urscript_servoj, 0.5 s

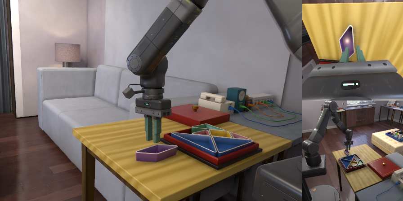R joints -36 49 92 3 44 107, 460 222 856, -10 -3 -99, 95 29 -11, 22. Torso joints 495. Base. Camera -138 549 1114, 87 -45 -20, -45 -89 6
servoj([-0.6305, 0.8586, 1.6110, 0.0523, 0.7715, 1.8635])
rq_move(204)
set_torso([0.495])
set_base([0.000, 0.000, 0.0000])

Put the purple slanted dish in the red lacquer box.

servoj([-0.6312, 0.8975, 1.6055, 0.0538, 0.7392, 1.8616])
